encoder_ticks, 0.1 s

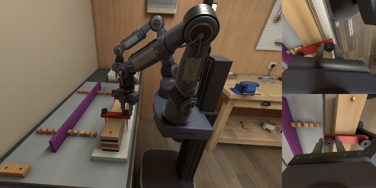R joints -37 29 -43 103 -1 54 80, 446 -221 181, 0 0 -100, -99 -12 0, 41. L joints 22 7 30 126 -30 54 -88, 331 221 183, 0 0 -100, -91 41 0, 32. Torso joints 587. Base. Camera 254 778 590, 2 -88 -47, -100 -4 4
1632,2378,1555,3220,2042,2662,2963,41,2301,2130,2387,3477,1709,2667,1046,32,587,0,0,2048

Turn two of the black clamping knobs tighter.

1631,2378,1555,3220,2042,2662,2965,41,2301,2131,2388,3477,1711,2670,1042,46,587,0,0,2048
